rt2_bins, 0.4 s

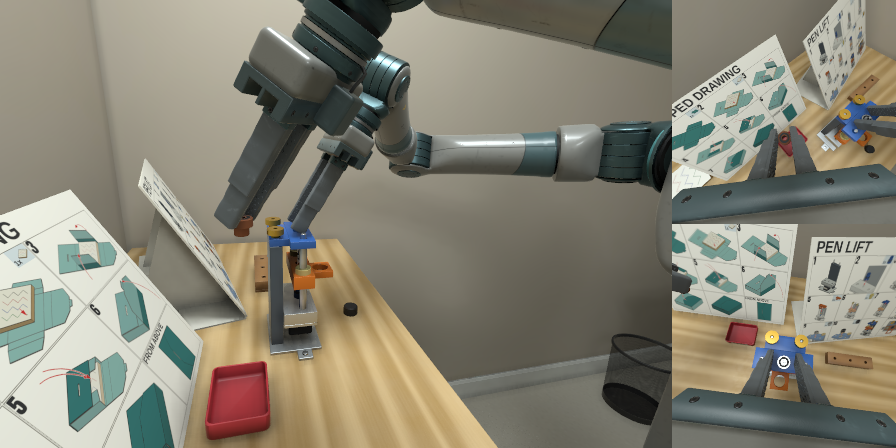R 737 -275 210, 50 -3 -87, -5 -100 0, 38. L 832 -105 273, 44 -33 -84, -60 -80 0, 22. Base. Camera 836 242 358, -29 -92 -28, -96 29 4

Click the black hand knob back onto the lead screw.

0 118 128 149 128 128 128 173 128 128 128 128 128 128 255 128 128 128
